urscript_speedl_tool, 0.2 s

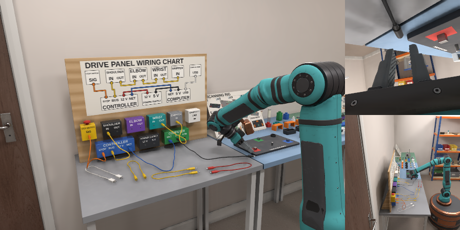R 378 471 1106, 74 67 -7, 9 0 100, 22. Camera 517, -1 24 97, 100 4 0

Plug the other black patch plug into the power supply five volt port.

speedl(in_tool([0.084, -0.003, 0.000, 0.00, 0.00, 0.00]), a=5)
rq_move(211)
